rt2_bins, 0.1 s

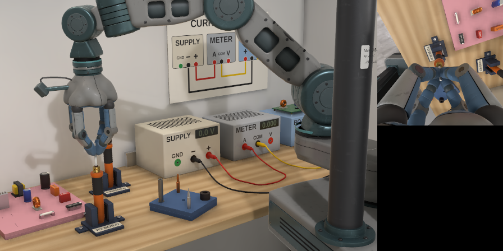R 382 487 182, 3 -2 -100, 72 -69 4, 0, tips 0 -9 157, 9 0 157, 0 9 158, -9 0 157. Base. Camera -683 594 477, 93 -28 -23, -29 -96 -2

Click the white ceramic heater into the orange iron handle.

0 128 128 126 128 128 128 255 128 128 128 128 128 128 128 128 128 128 128 128 128 128 128
